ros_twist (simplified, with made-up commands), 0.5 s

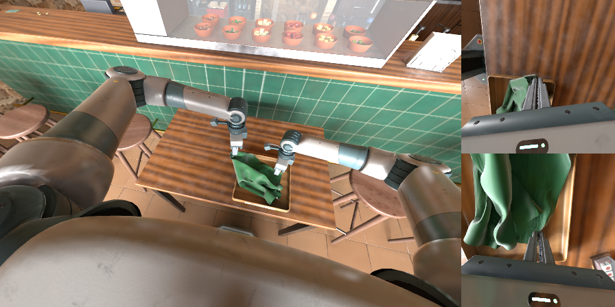R 522 -144 798, -3 -4 -100, 98 -20 -2, 6. L 520 88 917, 0 1 -100, 97 26 0, 2. Base. Camera 123 16 1542, 52 12 -85, 23 -97 0

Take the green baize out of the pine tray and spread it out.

right_twist: {linear: {x: 0.000, y: 0.001, z: 0.028}, angular: {x: 0.00, y: 0.00, z: 0.00}}
right_gripper: {position: 0.007}
left_twist: {linear: {x: 0.000, y: 0.000, z: 0.000}, angular: {x: 0.00, y: 0.00, z: 0.00}}
left_gripper: {position: 0.005}
cmd_vel: {linear: {x: 0.000, y: 0.000}, angular: {z: 0.000}}
